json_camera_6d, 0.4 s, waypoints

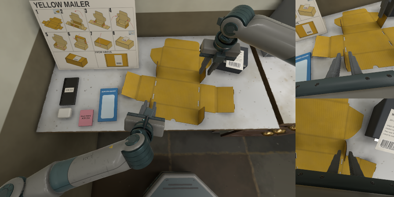R 265 -126 662, 1 38 92, 98 16 -8, 26. L 10 26 608, 14 -43 89, 98 16 -8, 26. Base. Camera 636, -1 -38 -92
{"right": {"position": [0.265, -0.126, 0.662], "rotation": [0.178, -0.909, 0.376, 0.984, 0.160, -0.078], "gripper": 0.026}, "left": {"position": [0.010, 0.026, 0.608], "rotation": [0.106, -0.889, -0.445, 0.984, 0.158, -0.080], "gripper": 0.026}, "base": [0.000, 0.000, 0.000]}

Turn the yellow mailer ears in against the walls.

{"right": {"position": [0.264, -0.112, 0.700], "rotation": [0.178, -0.912, 0.369, 0.984, 0.161, -0.077], "gripper": 0.026}, "left": {"position": [0.013, 0.042, 0.642], "rotation": [0.081, -0.821, -0.565, 0.985, 0.153, -0.081], "gripper": 0.026}, "base": [0.000, 0.000, 0.000]}
